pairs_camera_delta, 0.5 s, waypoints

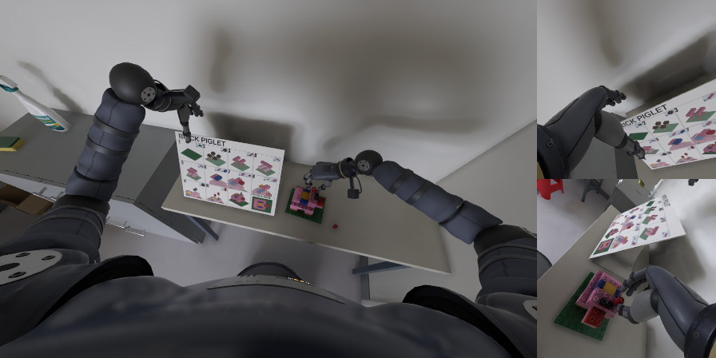R 181 30 695, -2 50 87, -94 -31 16, 22, tips 15 28 124, 24 66 125, 6 65 125, -10 41 62, -22 40 56. L -237 -170 568, 0 52 85, -9 85 -52, 96, tips 15 12 123, 21 -106 124, 4 -106 125, -13 -107 122, -28 -104 102. Base. Camera 1507, 0 -52 -85

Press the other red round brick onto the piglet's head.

R: position x=+51 y=+60 z=-21 rotation rx=-0.5 ry=-0.7 rz=-1.4 grip=+6 thumb thumb_x=+0 thumb_y=-3 thumb_z=+0 index index_x=+0 index_y=+2 index_z=+0 middle middle_x=+0 middle_y=+3 middle_z=+0 ring ring_x=+0 ring_y=+0 ring_z=+3 little little_x=+1 little_y=+0 little_z=+3 | L: position x=+0 y=+0 z=+0 | base forward=+0 left=+0 turn_left=+0.0
